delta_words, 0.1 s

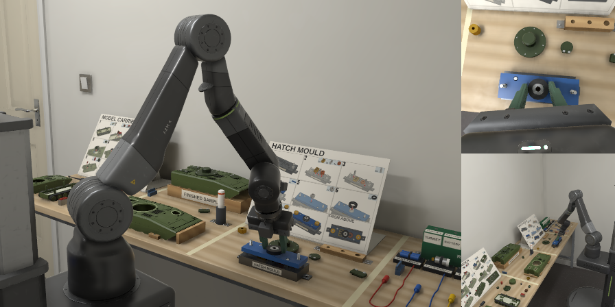R 132 530 1199, 19 90 39, 91 0 -42, 43. Base. Camera 593, 1 22 97, 100 -2 0

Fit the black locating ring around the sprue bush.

R down 1 tipaway 0 open 16 B500500500
